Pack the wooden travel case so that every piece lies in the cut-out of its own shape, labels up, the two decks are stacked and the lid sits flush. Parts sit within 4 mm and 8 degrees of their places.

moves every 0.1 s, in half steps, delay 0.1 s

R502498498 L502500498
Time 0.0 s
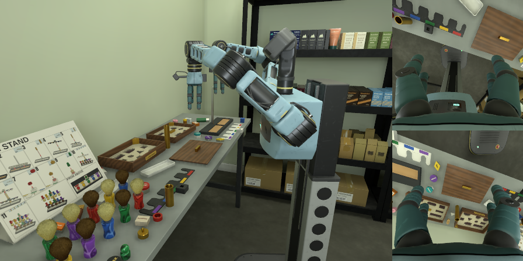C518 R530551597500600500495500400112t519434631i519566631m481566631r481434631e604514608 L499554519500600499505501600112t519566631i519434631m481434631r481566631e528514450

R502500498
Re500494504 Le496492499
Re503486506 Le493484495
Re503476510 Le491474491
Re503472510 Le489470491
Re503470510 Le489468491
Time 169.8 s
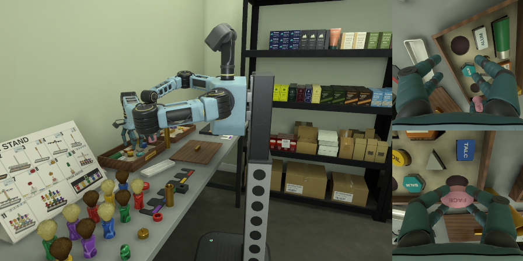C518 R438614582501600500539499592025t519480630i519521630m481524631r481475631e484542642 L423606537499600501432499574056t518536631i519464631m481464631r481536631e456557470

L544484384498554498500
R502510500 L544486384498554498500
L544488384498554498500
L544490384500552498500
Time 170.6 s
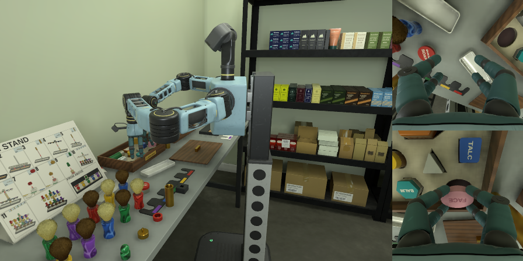C518 R438619581500600500538500592025t519480630i519521630m481524631r481475631e483545641 L437603499499600501485499599056t518536631i519464631m481464631r481536631e480554436

L541502390498550498500
L537520405498544498500
L531540422500536498500
L520568449500524500500
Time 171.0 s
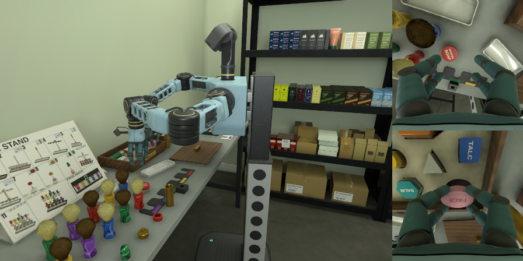C518 R438619581500600500538500592025t519480630i519521630m481524631r481475631e483545641 L442604485500600500508500600056t518536631i519464631m481464631r481536631e492553428

L512590470
L506590487
L503576496
L504548500
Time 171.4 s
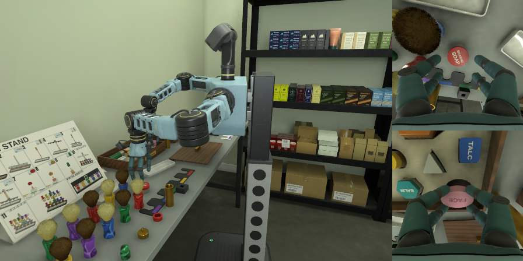C518 R438619581500600500538500592025t519480630i519521630m481524631r481475631e483545641 L444618480500600500516500599056t518536631i519464631m481464631r481536631e498554426

hold
hold
L502502502
hold
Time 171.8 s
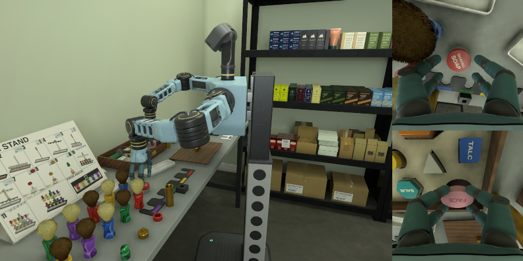C518 R438619581500600500538500592025t519480630i519521630m481524631r481475631e483545641 L444621480500600500516500599056t518536631i519464631m481464631r481536631e498554426

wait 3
R502500504 L502498504
L503496506
R503500506
hold
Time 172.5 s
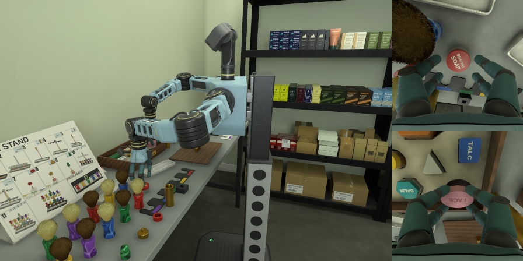C518 R438619582500600500538500592025t519480630i519521630m481524631r481475631e483545641 L444621480500600500516500599056t518536631i519464631m481464631r481536631e497554426

hold
R502498502
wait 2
R502508502 L502508502
R500518502500498500500 L504518501
R500528504 L504526501
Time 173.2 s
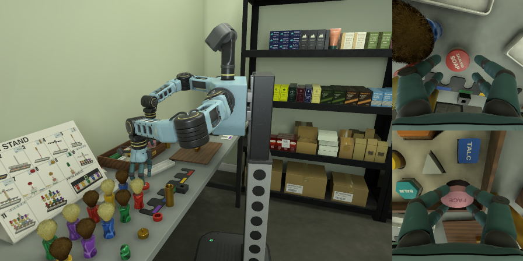C518 R438619582500600500538500592025t519480630i519521630m481524631r481475631e483545641 L444621480500600500516500599056t518536631i519464631m481464631r481536631e497554426

R500530504500496500500 L504530501
R502530502 L504530501
R502526502 L504528501498500500500t500495500i500505500m500505500r500495500
R502522502 L504520501
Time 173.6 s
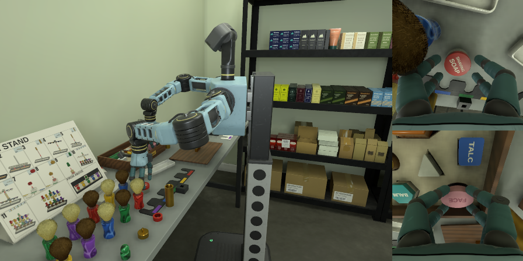C518 R438624582501600500537500593025t519480630i519521630m481524631r481475631e482548641 L444627480500600500516500599056t518536631i519464631m481464631r481536631e496555426

R502516502t499507498m500486496 L502514502t500495500i500505500
R502512502t499503499i500493498m500491497r500510497 L502508502t500495500i500505500m500505500r500495500
R502508502t499495500i500503500m500501499r500500499 Lt500495500i500505500m500505500r500495500
Rt499489501i500510501m500507500r500493500 L502500502t500495500i500505500r500495500
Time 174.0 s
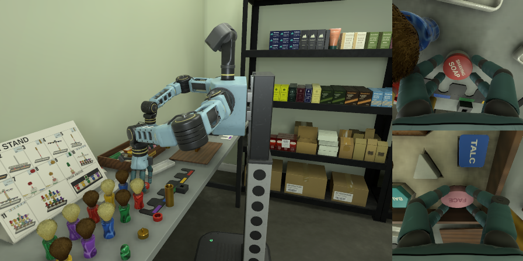C518 R438627582501600500537500593026t519479630i519521630m481524631r481475631e482549640 L444629480500600500516500599044t518530631i519470631m481469631r481531631e496556427

Rt499489501i500511501m500508501r500493501 Lt500495500i500505500m500505500r500495500
Rt500489501i500512501m500508501r500493501 Lt500499500i500501500m500501500r500495500
Rt500496500i500506500r500496500 L502496502t500497499i500504499m500503499r500497499
R502484502t500499500i500502500m500502500r500499500 L502480502t500493498i500511498m500510498r500491498
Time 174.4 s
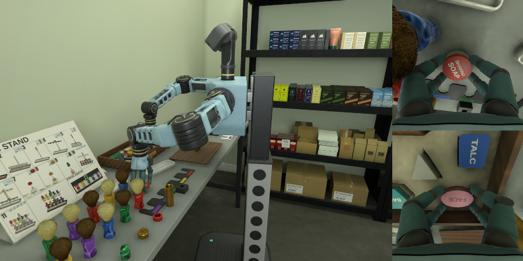C518 R438627582501600500537500593049t518467631i519532631m481532631r481468631e482549640 L444629481500600500516500599039t518527632i519472631m481471631r481527631e496556427

R502464502i500499500 L502458502t500490497i500516496m500516496r500486496
R502436502t500501500m500499500 L500424502t500492498i500513497m500512497r500489497
R501418508 L501400506
R493420523 L494394519500502500500t500492498i500513496m500513497r500488497
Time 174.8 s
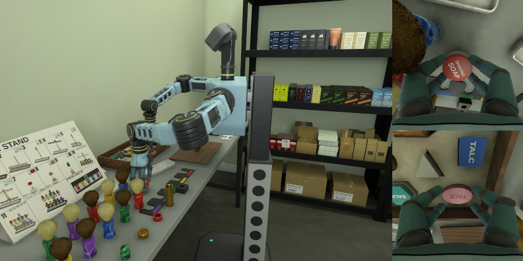C518 R438623582500600500537500593049t518467631i519533631m481533631r481468631e483547641 L444624481500600500516500599036t519526631i519473631m481473631r481526631e497555426

R481432543500498500500t500505500i500495500m500495500r500505500 L488406536500504500500t500491498i500515496m500515497r500486497
R466454571500496500500 L474428568500508498500t500490497i500517495m500516496r500484496e431498531
R453472596t500505500i500495500m500495500r500505500 L459446596500512498500
R447488613500496500500t500501500i500498500r500502500 L450462617500514498500
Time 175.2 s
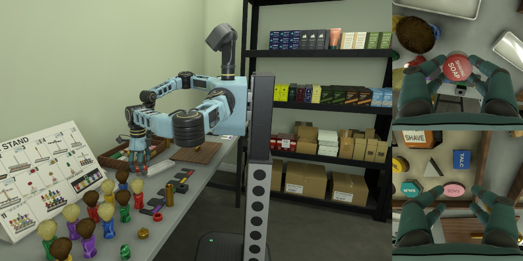C518 R435612587500600500536500593043t518471631i519530631m481530631r481470631e485543644 L443610485500600500517500599036t519525631i519474631m481473631r481526631e493554428

R444498622500496500500t500505499i500492498m500492498r500508498 L445474630500516500500
R445504624500494500500t500502499i500497499m500497499r500503499 L446484634500516502500
R444510622t500506499i500491498m500491498r500509498 L446490636500516502500
R447516613502494502500t500500501i500501501m500501501r500499501 L444498636500516502500
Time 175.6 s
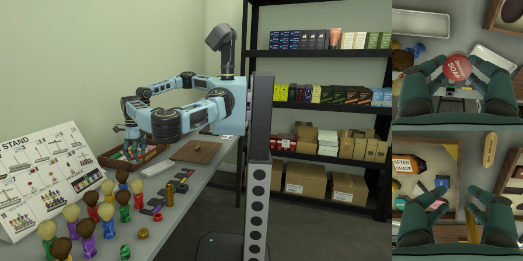C518 R425611607501600499533500594033t518475630i519524630m481524630r481476630e489544649 L433605506501600499526500597035t519525630i519474631m481473631r481526631e471555444

R452520603i500502501m500502501r500498501 L444506636500516502500
R462520583502496502500t500498501 L446516632502516502500
R473516562 L449526623502516502500
R485510538 L460542598502512502500
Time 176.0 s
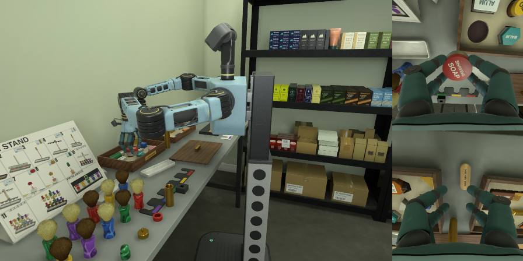C518 R418614621501600500531500595033t518475631i519524631m481524631r481476631e489547649 L425605524501600499533501594035t519525630i519474631m481473631r481526631e462557458

L472556570502510502500
L485562540
L492558519
L499542504
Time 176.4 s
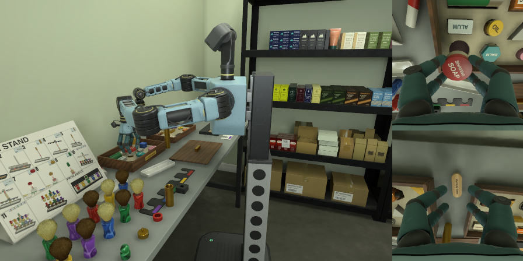C518 R416615626500600500531500595034t518475631i519525631m481525631r481475631e488548649 L419614538501600499539500592035t519525630i519474631m481473631r481526631e456561472

hold
L502510498500500502500
hold
hold
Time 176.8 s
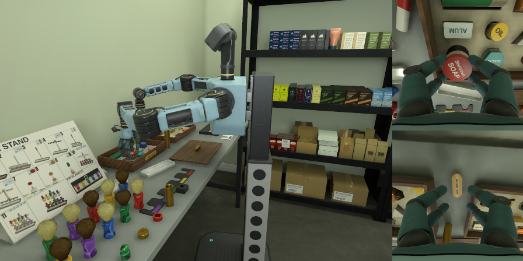C518 R416615626500600500531500595034t518475631i519525631m481525631r481475631e488548649 L419618538501600500539500592035t519525630i519474631m481473631r481526631e457562472

hold
hold
hold
R504498498 L502498498
R503498496 L501498496
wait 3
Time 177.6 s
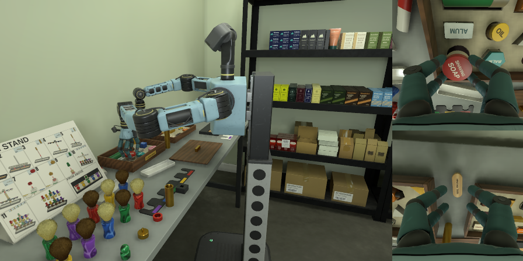C518 R416615626500600500531500595034t518475631i519525631m481525631r481475631e488548649 L418618538500600500539500592035t519525630i519474631m481473631r481526631e457562471

hold
R504510498502498500500 L502508500
R505524495504498500500 L504518501
R505538493506498499500 L504528501
R503544494506498497500 L504532501
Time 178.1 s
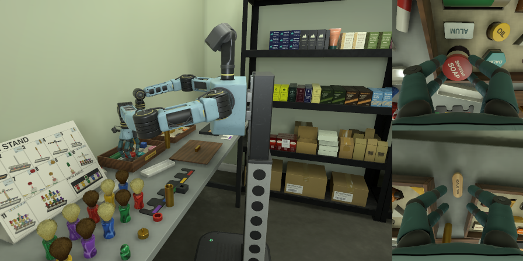C518 R416617626500600501530499595034t518475631i519525631m481525631r481475631e488549648 L418619538500600500539500592035t519525630i519474631m481473631r481526631e457563472

R503546496506500497500 L502532502
R502544498 L502528502t499491498i501517495m501516495r501484495
R502540498 L502522500
R502536498 L504516500t500493499i501513497m501512497r501488497
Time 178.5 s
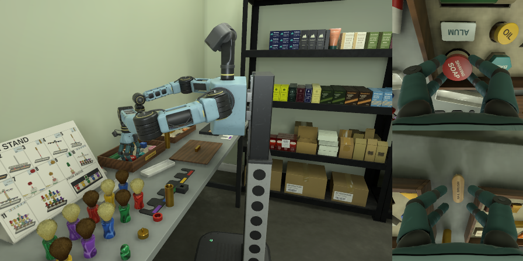C518 R416624625502600504530496595034t518475631i519525631m481525631r481475631e486552646 L418624538500600500539500592035t519525630i519474631m481473631r481526631e457565472

R502530500 L502512500t500498499i500504499m500504499r500496499
R502526500e493508489 L502508500t500501500i500499500m500499500r500501500
R502520500 Lt500503500i500497500m500497500r500503500
R502514498 Lt500504500i500496500m500496500r500504500
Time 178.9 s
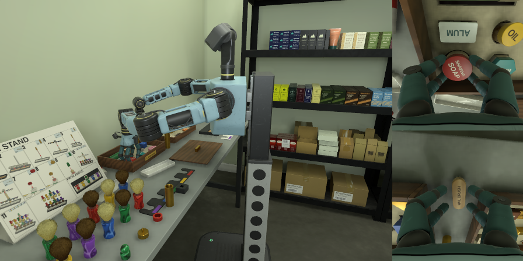C518 R416629625502600504530495595034t518475631i519525631m481525631r481475631e485553645 L419627538500600500539500592038t519527631i519472631m481472631r481527631e457565472

hold
R502504500 Li500497500m500497500
Li500497500m500497500
Rt500505500i500495500m500495500r500505500 Lm500497500
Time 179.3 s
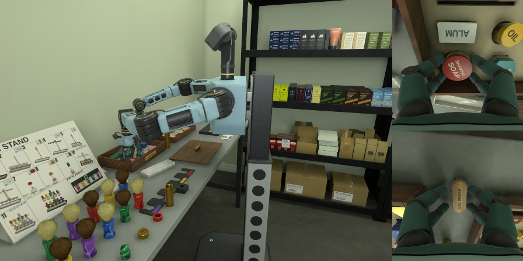C518 R416631625502600504530496595034t518475631i519525631m481525631r481475631e485553645 L419627539500600500539500592044t519530631i519470631m481470631r481530631e457565472

Lm500497500
Rt500505500 Li500498500
R504500498t500505500i500495500m500495500r500505500 Li500498500
Rt500505500i500495500m500495500r500505500 Lm500498500
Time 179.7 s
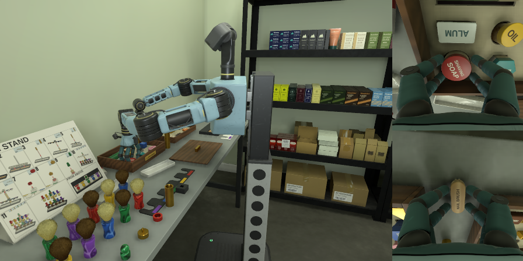C518 R416631625502600504530496595025t518480631i519521631m481521631r481479631e485554645 L419627539500600500539500592046t519530631i519469631m481468631r481531631e457565472

Rt500501500i500500501m500498500
Rt500504498i500494498m500494498r500505498 L502500498
R502500500t500508497i500487496m500488496r500511496
Rt500511495i500482492m500483493r500516493 L502496498
Rt500510496i500483493 L502482498
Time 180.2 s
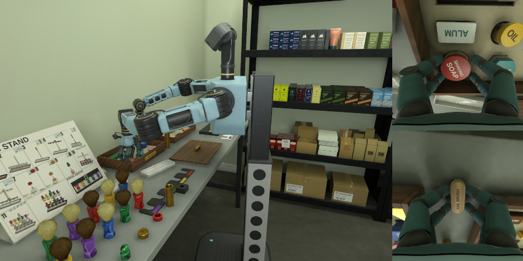C518 R416631625502600504530496595021t518482631i519519631m481519631r481482631e485554645 L419627538500600500539500592046t519530631i519468631m481468631r481531631e457565472

L502462498
Ri500484494r500515495 L500436498i500501500m500501500
L494422499t500501500i500501500r500501500
L473430493
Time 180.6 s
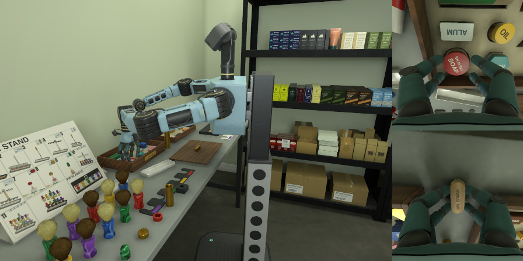C518 R416631625502600504530496595021t518482630i519519631m481519631r481482631e485554645 L418619538500600500539500592047t519531631i519468631m481468631r481531631e457562472

L450452488t500496500i500505500m500505500r500495500
R502494500 L425480481500498500500m500510500r500495500
R502488500 L411500477i500505500m500505500
R502480500 L416510476t500496500i500505500m500505500r500495500
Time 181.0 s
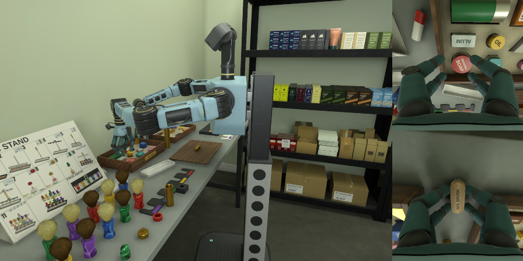C518 R416631625502600504530495595021t518482630i519519631m481518631r481482631e485554645 L410614536501600500539500592040t519528631i519471631m481473631r481528631e456560474

R504474500 L433512482t500496500i500505500m500504500r500496500
R504468500 L458508487t500496500i500505500r500496500
R504460500 L479504493i500504499m500505499r500496499
R504454500498500500500 Li500502500m500501500r500499500
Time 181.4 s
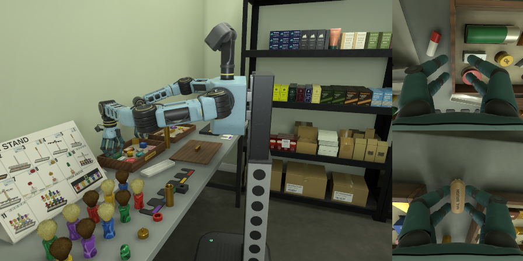C518 R416627625502600504530496595021t518482630i519519631m481518631r481482631e486552646 L400615534501600500538500592031t519523631i519477631m481477631r481523631e455559479

R504448500496500502500 Lt500497500i500506499m500506499r500494499
R504442501494500503500 Lt500501500i500499500m500499500r500501500
R506440503492498503500 Lt500496499i500506499m500506499r500494499
R511450505494494501500 Lt500501501i500498501m500497501r500502501
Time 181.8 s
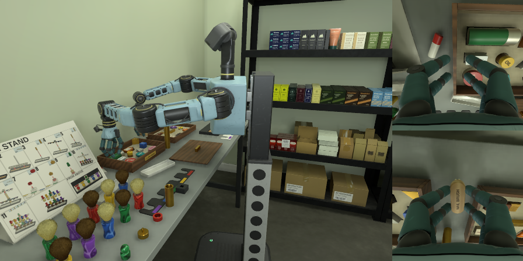C518 R416620625501600502530498595021t518482630i519519631m481518631r481482631e487549648 L399616533500600500539500592026t519522631i519479630m481480630r481520630e454559480

R521466507496486500500
R534478514498474500500 Lt500502501
R547482520500464500500
R558484527500458500500 Li500499500
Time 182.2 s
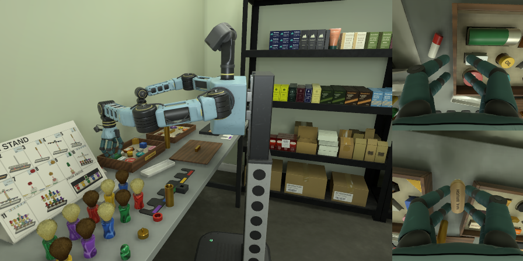C518 R419614627500600500522500598021t518482630i519519631m481518631r481482631e490546651 L399616533500600500538500592028t519522631i519479631m481478631r481521631e454559480

R564484528500454500500
R566484530500450500500
R566486530500450498500
R566488530500450498500
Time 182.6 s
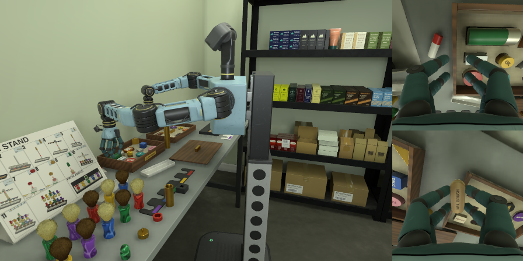C518 R430611632499600500494500600021t518482630i519519631m481518631r481482631e500545661 L399616534500600500538500592028t519522631i519478631m481478631r481522631e454559480

R566490530500450498500
R566492530500450498500
R566492530500450498500
R566496530500450498500
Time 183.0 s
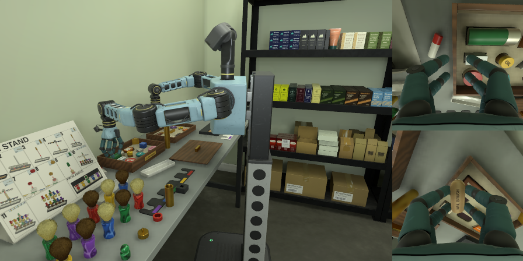C518 R440610637500600500467500594021t518482630i519519631m481518631r481482631e510545667 L399616534500600500538500592028t519522631i519478631m481478631r481522631e454559480

R566498530500450500500
R566500528500450500500
R566500530500450500500
R566502530500450498500
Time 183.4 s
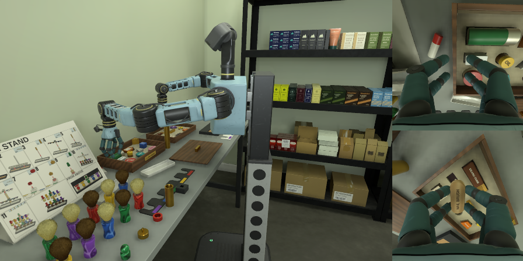C518 R449610642499600500443500582021t518482630i519519631m481518631r481482631e520546672 L399616534500600500538500592028t519522631i519478631m481478631r481522631e454559480

R566504528500450498500
R564506528500450498500
R564508528500450500500
R562512529502452500500
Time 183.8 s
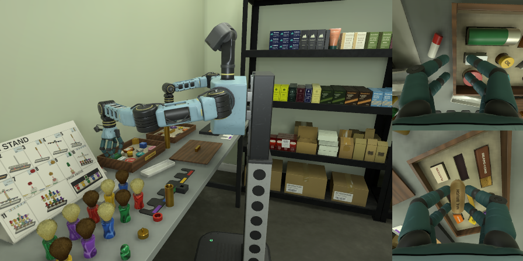C518 R458611646500600500425500566021t518482630i519519631m481518631r481482631e528548674 L399616534500600500538500592028t519522631i519478631m481478631r481522631e454559480

R559518525502454500500
R549532522502462498500
R538546515500472498500
R523552509500482498500
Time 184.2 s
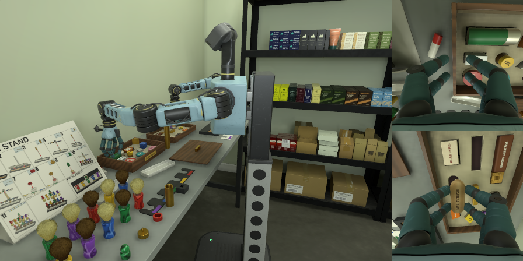C518 R467616651500600500411500545021t518482630i519519631m481518631r481482631e539550675 L399616534500600500538500592028t519522631i519478631m481478631r481522631e454559480

R513550504
R506536501
hold
Rt500509498r500516494
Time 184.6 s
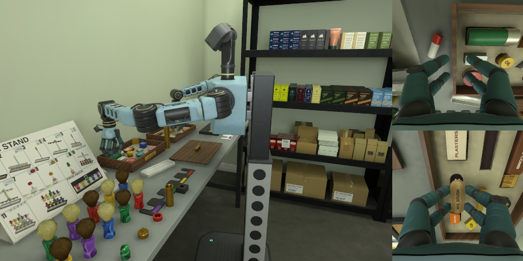C518 R469622652501600500409501542021t518482630i519519631m481518631r481482631e540551675 L399616534500600500538500592028t519522631i519478631m481478631r481522631e454559480

hold
hold
hold
L502510498
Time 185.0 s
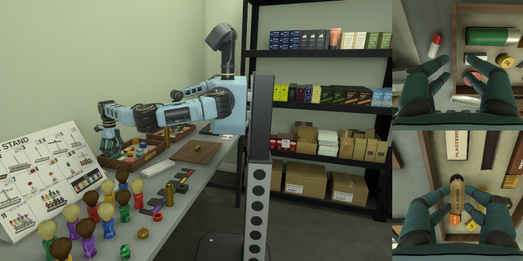C518 R469623652501600500409501542021t518482631i519519631m481518631r481482631e540551675 L399616534500600500538500592028t519522631i519478631m481478631r481522631e454559480

L501522496
L501532496
L501536496
L502532498
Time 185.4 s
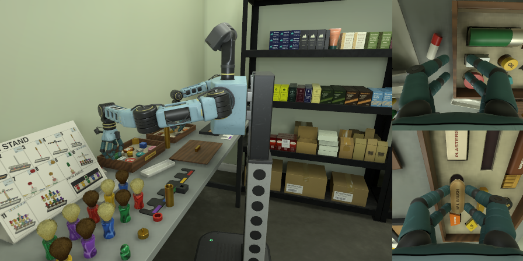C518 R469623652501600500409501542021t518482631i519519631m481518631r481482631e540551675 L399619533500600500538500592028t519522631i519478631m481478631r481522631e455560480

L502526500
L504516503
L505508507
L507502509
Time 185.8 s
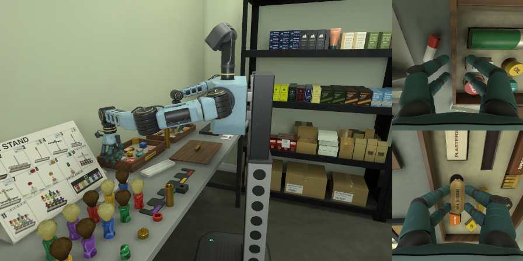C518 R469623652501600500409501542021t518482631i519519631m481518631r481482631e540551675 L399623534500600500539500592028t519522631i519478631m481478631r481522631e455562481

L507500511
L508500513
L510500515
L510498515
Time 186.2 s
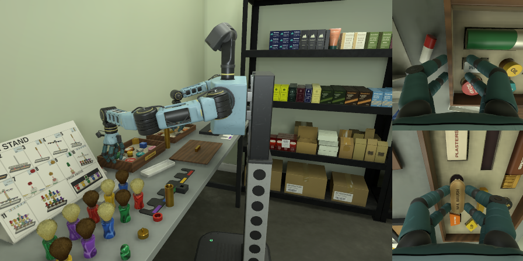C518 R469623651501600500409500542021t518482631i519519631m481518631r481482631e540551675 L400623536500600500538500592030t519522631i519476631m481476632r481522631e455562482

L510498515m500503499
L508500513i500504499m500505499
L508500513i500505499m500506499
Li500506499m500507499
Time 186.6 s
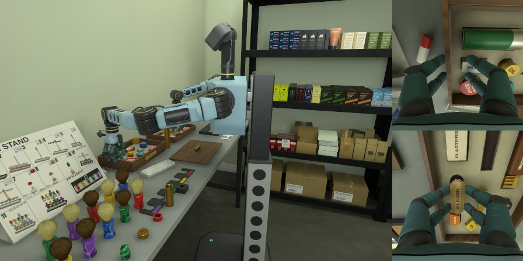C518 R469622651501600500409500542021t518482631i519519631m481518631r481482631e540551675 L401623537500600499538501592033t519522631i519474632m481473632r481522631e455562483

L507498507i500507499m500508499
L504496500i500508498m500509498
L501490494i500508498m500510498
L499478492i500508498
